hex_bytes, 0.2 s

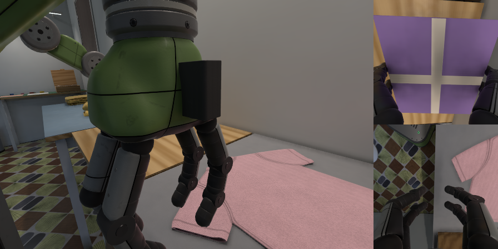R -21 129 135, 0 100 0, 74 0 67, 36, tips 18 -26 146, 18 26 147, -18 26 146, -18 -26 146. L -96 161 909, 9 100 -1, 78 -6 62, 126, tips 18 92 134, 18 -92 135, -18 -92 135, -18 94 134. Base. Camera 241, -1 28 96, 100 4 0

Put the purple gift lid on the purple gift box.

800800800800800800B7B8008008008008008008008008008008008007E182D8088008008000008007E880A8008008008007ED7F4800800800800800800
